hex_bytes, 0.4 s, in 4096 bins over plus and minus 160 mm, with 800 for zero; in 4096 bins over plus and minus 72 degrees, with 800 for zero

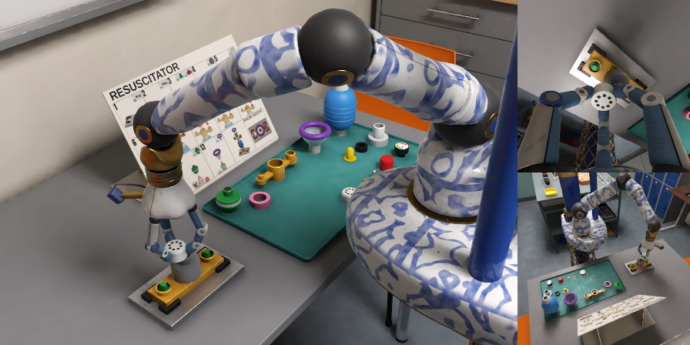R -175 710 842, 1 100 0, 54 0 84, 31, tips 0 -24 145, 20 12 145, -20 12 145. Base. Camera 833, -2 55 83, 100 3 0

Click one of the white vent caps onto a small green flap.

87B6BD9A37FD7FE807E28800800800800800800800800800800800800
